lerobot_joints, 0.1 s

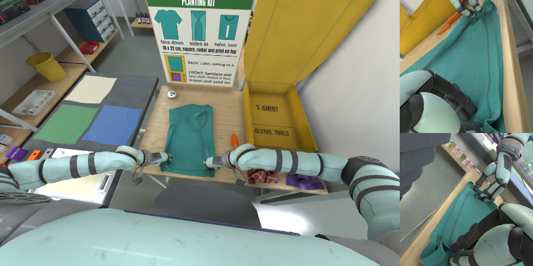R joints 44 44 -80 117 58 -42 9, 274 -10 814, 1 11 -99, 7 99 11, 0, tips 13 31 106, 19 42 106, 3 44 106. L joints 15 68 -59 125 42 -37 24, 279 196 793, 1 -2 -100, -58 82 -2, 10, tips 13 -29 104, 17 -51 105, 4 -52 105. Torso joints 302. Base. Head 7 55. Camera 97 9 1416, 51 7 -86, 12 -99 -1
{"right_j1.pos": 43.8, "right_j2.pos": 43.5, "right_j3.pos": -80.1, "right_j4.pos": 117.1, "right_j5.pos": 57.5, "right_j6.pos": -42.1, "right_j7.pos": 9.4, "right_grip.pos": 0, "right_thumb_x.pos": 12.9, "right_thumb_y.pos": 30.8, "right_thumb_z.pos": 106.0, "right_index_x.pos": 18.9, "right_index_y.pos": 42.5, "right_index_z.pos": 105.6, "right_middle_x.pos": 3.2, "right_middle_y.pos": 43.7, "right_middle_z.pos": 106.3, "left_j1.pos": 14.8, "left_j2.pos": 68.0, "left_j3.pos": -59.2, "left_j4.pos": 125.2, "left_j5.pos": 41.6, "left_j6.pos": -36.6, "left_j7.pos": 23.6, "left_grip.pos": 13, "left_thumb_x.pos": 13.0, "left_thumb_y.pos": -28.7, "left_thumb_z.pos": 103.7, "left_index_x.pos": 17.5, "left_index_y.pos": -51.3, "left_index_z.pos": 104.9, "left_middle_x.pos": 3.7, "left_middle_y.pos": -52.1, "left_middle_z.pos": 104.9, "t1.pos": 302.5, "forward.pos": 0.0, "left.pos": 0.0, "turn_left.pos": 0.0, "pan.pos": 6.7, "tilt.pos": 55.4}

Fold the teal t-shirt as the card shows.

{"right_j1.pos": 44.8, "right_j2.pos": 44.9, "right_j3.pos": -79.8, "right_j4.pos": 119.0, "right_j5.pos": 58.9, "right_j6.pos": -43.0, "right_j7.pos": 10.2, "right_grip.pos": 0, "right_thumb_x.pos": 14.1, "right_thumb_y.pos": 51.3, "right_thumb_z.pos": 98.2, "right_index_x.pos": 16.2, "right_index_y.pos": 29.2, "right_index_z.pos": 100.2, "right_middle_x.pos": 3.8, "right_middle_y.pos": 37.1, "right_middle_z.pos": 103.0, "left_j1.pos": 14.7, "left_j2.pos": 67.9, "left_j3.pos": -59.3, "left_j4.pos": 125.0, "left_j5.pos": 41.6, "left_j6.pos": -36.5, "left_j7.pos": 23.5, "left_grip.pos": 15, "left_thumb_x.pos": 12.5, "left_thumb_y.pos": -27.8, "left_thumb_z.pos": 103.9, "left_index_x.pos": 17.5, "left_index_y.pos": -52.0, "left_index_z.pos": 105.2, "left_middle_x.pos": 3.7, "left_middle_y.pos": -52.2, "left_middle_z.pos": 104.1, "t1.pos": 302.4, "forward.pos": 0.0, "left.pos": 0.0, "turn_left.pos": 0.0, "pan.pos": 6.7, "tilt.pos": 55.4}
